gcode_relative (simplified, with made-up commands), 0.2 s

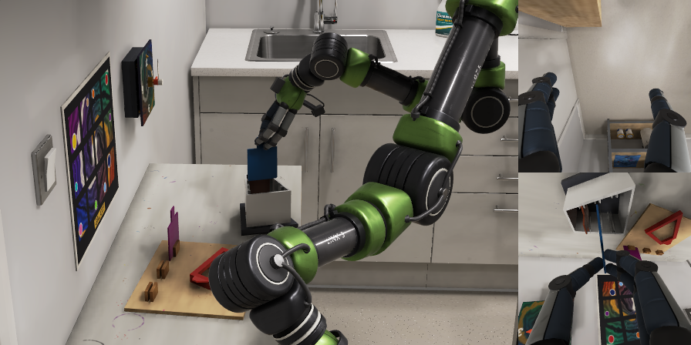R 499 -167 192, 48 26 -84, -41 91 5, 0, tips 0 -9 145, 12 7 147, -12 7 147. L 308 719 127, 0 0 -100, -100 0 0, 126, tips 0 75 145, 12 -74 147, -12 -74 147. Base. Camera 236 1572 823, 14 -92 -37, -99 -15 0

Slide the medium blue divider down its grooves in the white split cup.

T1 G91 G1 X1.0 Y0.2 Z-3.4 A0.5 B0.0 C0.0 S0.4
